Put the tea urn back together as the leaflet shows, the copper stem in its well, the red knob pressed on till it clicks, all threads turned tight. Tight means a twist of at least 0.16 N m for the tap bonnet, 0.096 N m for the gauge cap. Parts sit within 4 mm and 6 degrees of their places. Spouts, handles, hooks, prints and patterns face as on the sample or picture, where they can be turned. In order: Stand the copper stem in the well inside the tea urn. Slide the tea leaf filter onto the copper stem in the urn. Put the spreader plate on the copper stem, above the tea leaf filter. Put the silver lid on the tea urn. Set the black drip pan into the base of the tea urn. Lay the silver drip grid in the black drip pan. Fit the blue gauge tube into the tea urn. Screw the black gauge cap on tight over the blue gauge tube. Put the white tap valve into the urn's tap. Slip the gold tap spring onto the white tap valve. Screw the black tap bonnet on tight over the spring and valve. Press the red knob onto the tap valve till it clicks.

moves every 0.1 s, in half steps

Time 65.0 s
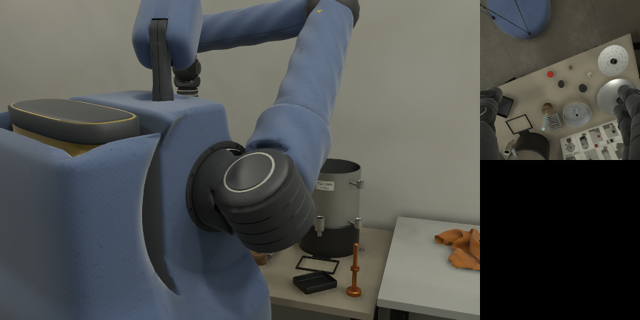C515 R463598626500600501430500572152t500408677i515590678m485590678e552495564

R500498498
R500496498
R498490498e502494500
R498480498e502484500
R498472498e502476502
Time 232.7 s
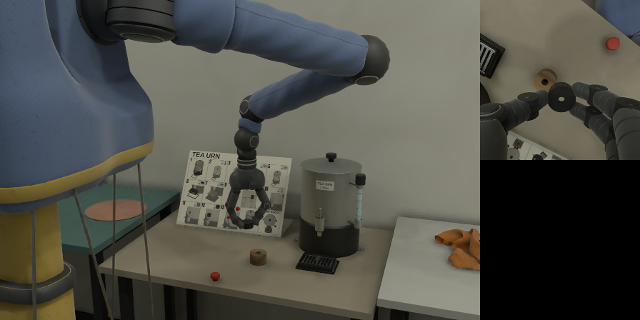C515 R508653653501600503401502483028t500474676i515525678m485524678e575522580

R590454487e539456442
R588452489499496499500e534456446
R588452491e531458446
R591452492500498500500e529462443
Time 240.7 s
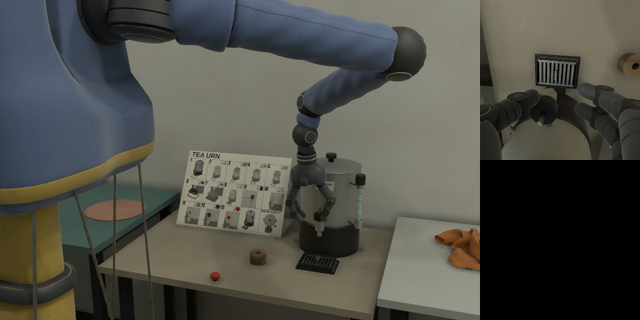C515 R555649650512599506407509536050t500460676i515533678m485533678e586518556

R460500507
R463500519500500497500t500506499
R469498529t500506500
R480496538t500506500e488500536
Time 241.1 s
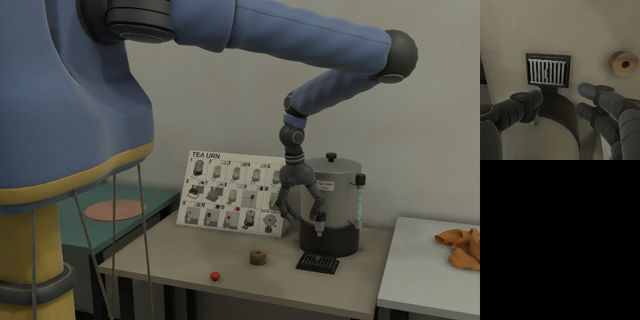C515 R548650653514599506408511537044t500466676i515533678m485533678e584520561

R493498539t500502501
R503498538
R513496532t500498501
R520496525t500496501
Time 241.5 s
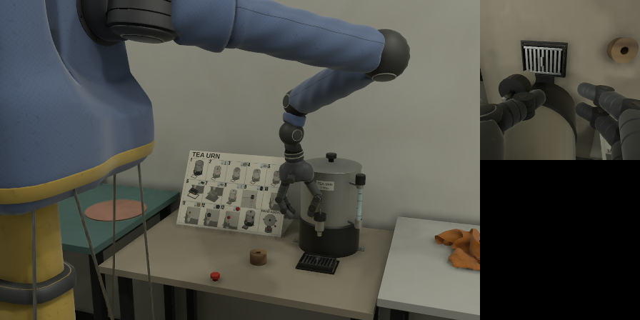C515 R549650662514599506407511536042t500469676i515533678m485533678e582520568

R529496516t500496501
R534498510t500494501
R537498498t500493501
R534498487t500492501
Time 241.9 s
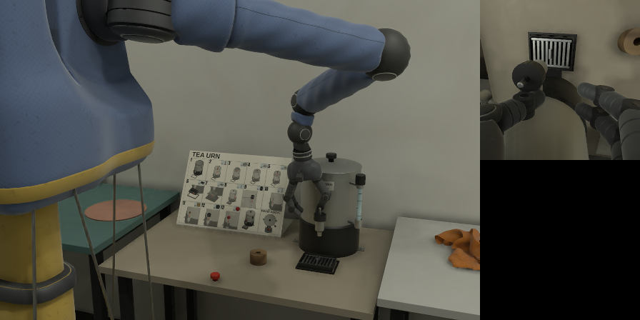C515 R556650664514599506407511536043t500467676i515533678m485533678e582519568

R529498475t500492501
R521498467t500493501
R511498462
R503498462e511494471
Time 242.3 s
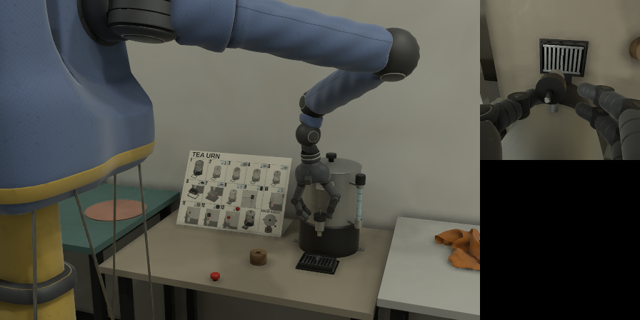C515 R561650657514599506407511536051t500460677i515533678m485533678e585519561

R490496466t500501500
R483496467t500503499
R474500472t500504499
R468498481t500505499
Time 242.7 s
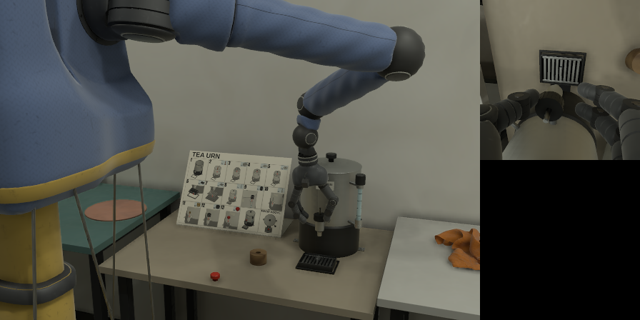C515 R558650651515599507407511536050t500461677i515533678m485533678e586518556

R461498490
R459498500t500506499
R461496514
R465496524t500507499
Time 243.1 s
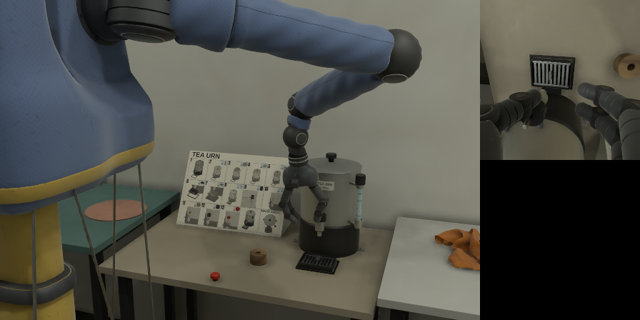C515 R550650651514599507408511536046t500464676i515533678m485533678e585519559

R476498533
R486498538t500503500
R496498539e488500534
R507498537t500498501
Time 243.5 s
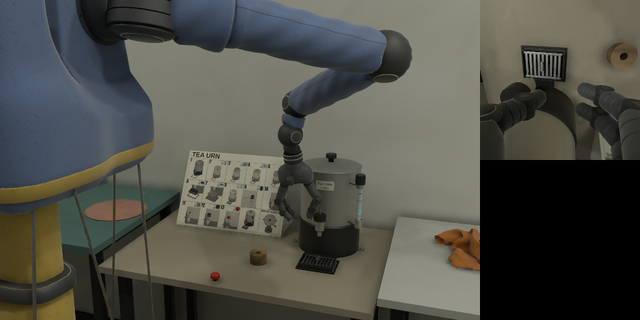C515 R548650659514599506408511536041t500469676i515533678m485533678e582520566

R516496529t500497501
R525496521t500495501
R531496512t500494501
R535498505t500493501
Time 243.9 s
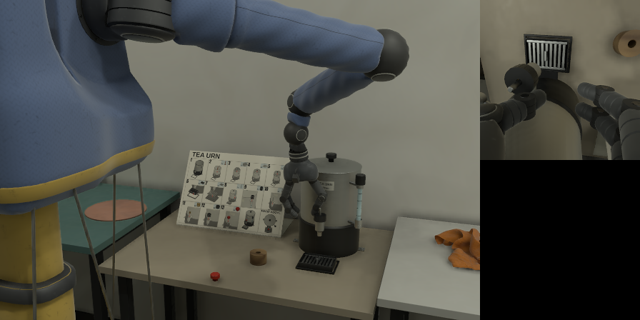C515 R553650664514599506407511536041t500470676i515533678m485533678e581520569

R537498493t500492501
R535498481t500491501
R528496471500500506500t500492501
R519494465495500513500
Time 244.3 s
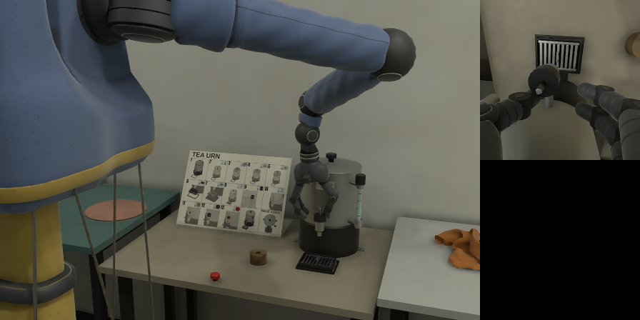C515 R560650661513599506407510535049t500462677i515533678m485533678e584519563

R517492459494500517500
R514492462495500518500t500500501e514492462
R509496475497500511500t500504500
R502496493t500505499
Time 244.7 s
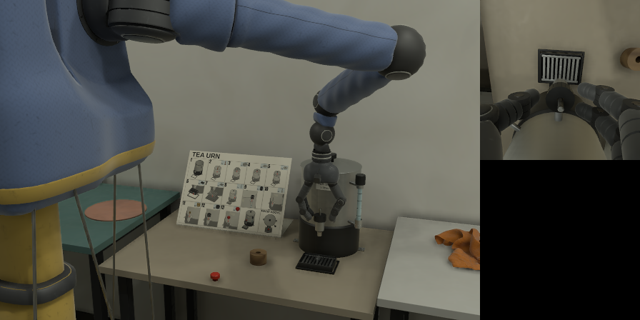C515 R563650653501600503406500535049t500462677i515533678m485533678e586517556

hold
hold
Rt500501500
hold
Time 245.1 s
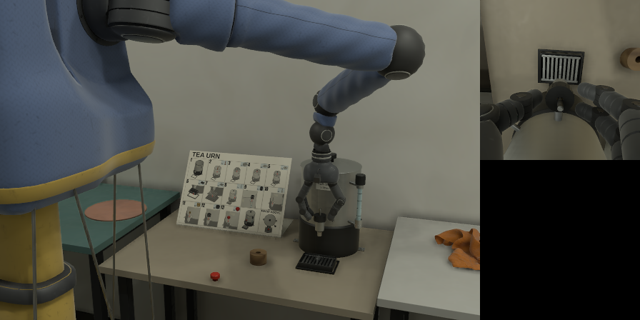C515 R563650654502600502406501535046t500465676i515533678m485533678e586517557

R499496496
R500496497
hold
hold
hold
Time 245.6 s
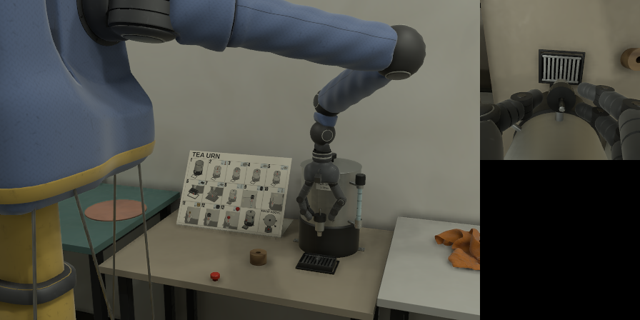C515 R564650653502600502406501535046t500465676i515533678m485533678e586517556

R494496500
R492496500
R483496494500500497500
R476498489503500494500
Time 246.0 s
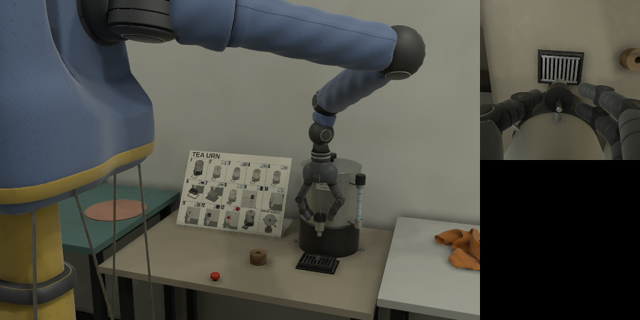C515 R562649653502600502406501535046t500465676i515533678m485533678e586517556

R471500484505500490500
R470500479503500489500
R464500485503500489500
R461500493503502489500
